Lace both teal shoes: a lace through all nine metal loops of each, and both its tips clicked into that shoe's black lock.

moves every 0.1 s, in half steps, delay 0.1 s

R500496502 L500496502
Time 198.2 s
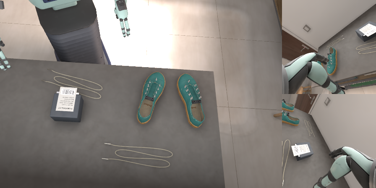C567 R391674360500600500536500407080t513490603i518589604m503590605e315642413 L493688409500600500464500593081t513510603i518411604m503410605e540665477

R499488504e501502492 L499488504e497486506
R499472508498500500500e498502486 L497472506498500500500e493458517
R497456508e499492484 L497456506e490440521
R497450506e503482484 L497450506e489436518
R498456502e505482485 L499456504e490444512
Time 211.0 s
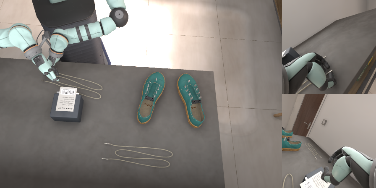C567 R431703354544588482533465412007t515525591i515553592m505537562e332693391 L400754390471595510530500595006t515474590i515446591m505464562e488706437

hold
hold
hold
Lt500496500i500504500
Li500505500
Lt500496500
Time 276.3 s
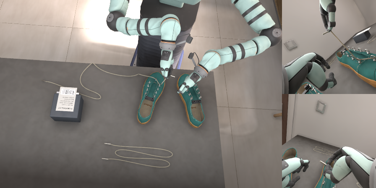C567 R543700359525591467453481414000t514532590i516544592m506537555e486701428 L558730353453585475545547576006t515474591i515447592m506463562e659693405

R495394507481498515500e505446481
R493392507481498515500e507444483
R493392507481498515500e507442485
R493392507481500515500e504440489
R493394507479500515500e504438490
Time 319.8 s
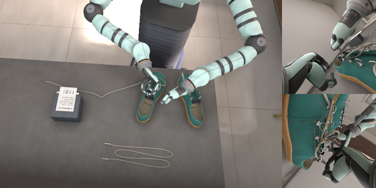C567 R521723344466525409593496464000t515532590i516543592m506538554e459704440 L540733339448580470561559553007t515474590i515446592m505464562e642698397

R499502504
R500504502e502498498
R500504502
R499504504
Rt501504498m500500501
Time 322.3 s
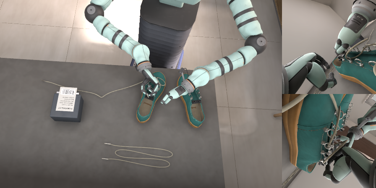C567 R521727345466525409593496464000t513532590i516543592m506538553e460706441 L540733339448580470561559553007t515474590i515446592m505464562e642698397

hold
Rt502508496
Rt501504498i501496498
Rt500499500i500500501
Ri500501500
Rt500498500i499502500
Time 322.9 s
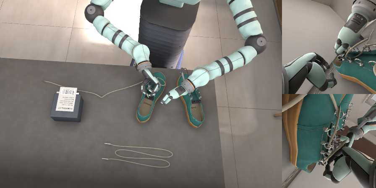C567 R521727345466525409593496464000t513531590i516543593m506538553e460706441 L540733339448580470561559553007t515474590i515446592m505464562e642697397

Rt500497500i499503500
Rt500496500i499504500
Rt501494500i499509500m500499504
Rt501497500i499507499m500499506
Rm500499506
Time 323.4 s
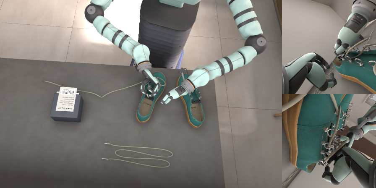C567 R521727344466525409593496464005t514526590i515551592m506537555e460706441 L540733339448580470561559553007t515474590i515446592m505464562e642698397

Rt501500500m500500505
R504494513 L507486507502496500500
R507488528 L516470515508490501500
R509468532m499500501 L525454522514482500500
R509444528 L532438526520476501500
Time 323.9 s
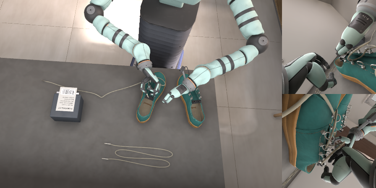C567 R522726348466525409593496464007t515525590i515553592m506536561e458705442 L543729340450581471557557559007t515474590i515446592m505464562e646694397

R507436519m500500501 L537430531522474502500
R504446513 L539430531522472500500
R496462510501504494500 L537430531522472500500
R486478510504508487500 L537430531522474500500e521438506
R482488513506510479500 L532440528520476501500e519442507
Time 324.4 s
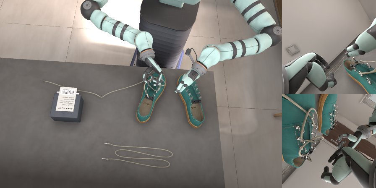C567 R523713352465526410593495463007t515525590i515553592m505536562e456700441 L552713348455586475540545580007t515474590i515446592m505464562e653683399

R479490515506512475500 L525452522516482501500e509458506
R475490516509514473500 L516468515510490500500
R473490516509514471500 L505486507504496499500
R473488516509516471500e489510514 L500494502
R471490515509516471500
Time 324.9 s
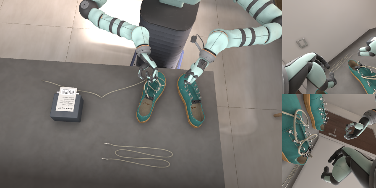C567 R516711356463543418583475450007t515525590i515553592m506536562e453704446 L558703352458588479528534590007t515474590i515446592m505464562e656673401

R473488516509516469500
R473488518509516469500
R473488518507516471500
R471490515509516471500
R471488515509516469500
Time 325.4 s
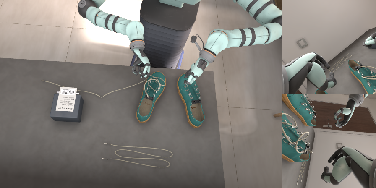C567 R509709360467561428564459436007t515525590i515553592m506536562e451708451 L558703352458588479528534590007t515474590i515446592m505464562e656673401

R471488515509516469500
R471490517509514471500
R471490517509514471500
R471490517509516469500
R473488516509516469500e492504513
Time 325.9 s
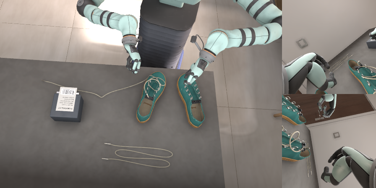C567 R501708364477575438541450424007t515525590i515553592m506536562e448711455 L558703352458588479528534590007t515474590i515446592m505464562e656673401

R471490515509516471500e490502512
R471490515509516471500
R471490517509516469500
R471490517509516469500
R471490515509516471500
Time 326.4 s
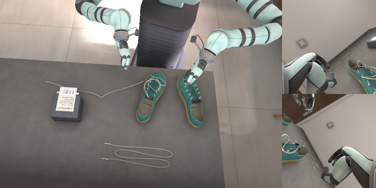C567 R494706369493585448513449415007t515525590i515553592m506536562e446713459 L558703352458588479528534590007t515474590i515446592m505464562e656673401

R471490515509516471500
R471490517509514471500
R471490517509514469500
R471490515509514471500
R475492514508514475500
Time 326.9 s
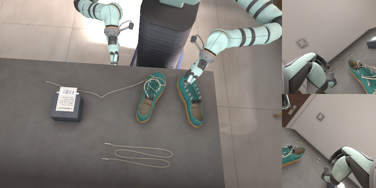C567 R486704373512589456487457411007t515525590i515553592m506536562e443713464 L558703352458588479528534590007t515474590i515446592m505464562e656673401

R478494512508512479500
R482494511505510481500
R486494510504508487500
hold
hold
